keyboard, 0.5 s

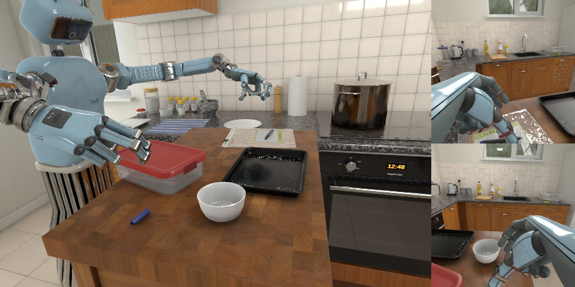R -190 179 488, 32 80 51, 88 -5 -47, 70, tips 16 45 128, 26 132 127, 6 132 127, -9 63 72, -21 60 63. L 133 176 1041, -17 80 -58, -93 5 36, 70, tips 16 -46 128, 26 -132 128, 7 -132 127, -9 -63 72, -21 -60 63. Camera 339, -2 33 94, 100 6 0

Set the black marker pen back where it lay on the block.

R> r21 s1 i9 l5 L> a22 r20 w4 k10 j4
